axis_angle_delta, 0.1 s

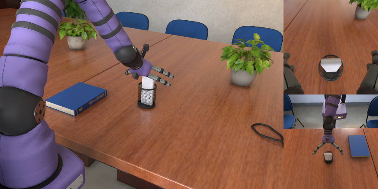R 676 -34 898, 78 -2 -62, -3 -100 0, 126, tips 18 -101 127, 18 102 129, -18 100 130, -18 -102 129. Camera -256 -461 1322, 80 39 -45, 46 -89 5

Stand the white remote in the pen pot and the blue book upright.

position: -0.9 0.0 1.9; thumb: 0.0 0.1 0.0; index: 0.0 0.1 -0.1; middle: 0.0 0.2 -0.2; ring: 0.0 0.0 0.0
